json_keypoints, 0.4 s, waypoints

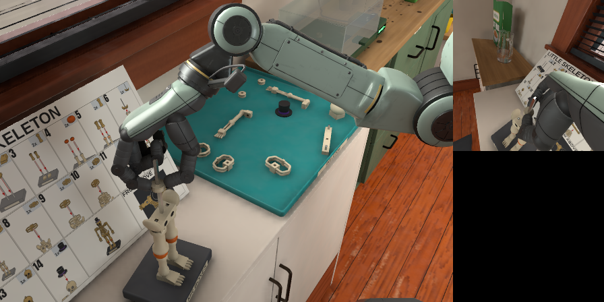R 503 334 217, -19 30 -94, 81 59 2, 8, tips 23 37 128, 24 72 131, 8 54 76, -14 51 67. Camera 165 718 694, 38 -68 -63, -87 -49 0
{"arm": {"points": [526.4, 298.8, 329.0, 492.3, 326.0, 216.4, 514.5, 342.4, 216.9], "thumb": [22.6, 36.6, 128.3], "index": [23.9, 72.5, 130.9], "middle": [8.1, 54.2, 76.0], "ring": [-13.6, 51.1, 67.2]}}

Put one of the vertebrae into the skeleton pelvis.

{"arm": {"points": [526.2, 298.9, 291.5, 495.4, 328.6, 179.0, 511.5, 340.4, 179.4], "thumb": [22.8, 38.2, 127.2], "index": [25.0, 68.3, 129.2], "middle": [8.1, 53.8, 76.2], "ring": [-13.6, 51.1, 67.1]}}
